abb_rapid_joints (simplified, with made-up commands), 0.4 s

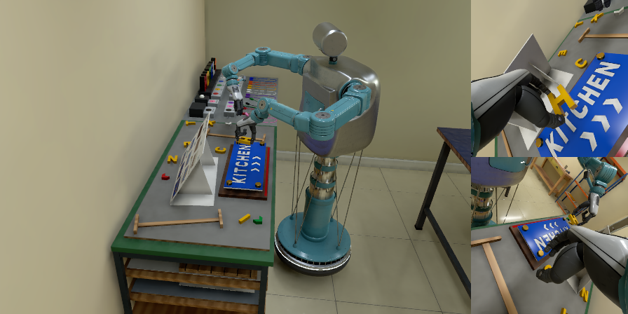R joints 93 65 -93 101 120 -65 -63, 433 -259 1021, 0 0 -100, 1 100 0, 41, tips 15 19 124, 24 75 125, 7 75 126. L joints 89 37 -89 107 64 -58 36, 501 68 1019, 0 0 -100, -76 65 0, 35, tips 16 -12 124, 15 -80 126, 6 -45 63. Torso joints 350. Base. Camera 1015 1511 1820, -27 -82 -50, -95 30 2
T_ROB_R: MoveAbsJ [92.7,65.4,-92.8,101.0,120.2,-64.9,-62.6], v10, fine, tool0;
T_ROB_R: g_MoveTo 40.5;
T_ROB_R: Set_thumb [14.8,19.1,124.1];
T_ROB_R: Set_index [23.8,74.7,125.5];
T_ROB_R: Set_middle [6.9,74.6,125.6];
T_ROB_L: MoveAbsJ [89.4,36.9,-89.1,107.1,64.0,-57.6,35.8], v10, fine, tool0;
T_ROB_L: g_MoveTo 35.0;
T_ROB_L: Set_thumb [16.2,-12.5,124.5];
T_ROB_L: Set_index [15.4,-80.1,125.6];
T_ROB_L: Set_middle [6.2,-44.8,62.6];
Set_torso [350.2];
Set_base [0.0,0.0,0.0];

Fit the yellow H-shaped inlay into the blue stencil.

T_ROB_R: MoveAbsJ [88.7,65.6,-87.4,101.3,118.4,-66.5,-61.5], v60, fine, tool0;
T_ROB_R: Set_thumb [15.0,19.2,124.1];
T_ROB_R: Set_index [24.0,75.1,125.4];
T_ROB_R: Set_middle [6.8,74.0,125.5];
T_ROB_L: MoveAbsJ [87.4,36.9,-86.2,107.4,63.2,-59.6,35.0], v30, fine, tool0;
T_ROB_L: g_MoveTo 19.7;
T_ROB_L: Set_thumb [16.9,-29.4,122.5];
T_ROB_L: Set_index [17.0,-63.3,123.5];
T_ROB_L: Set_middle [6.2,-44.9,62.5];
Set_torso [343.6];
Set_base [-0.1,-0.3,0.0];
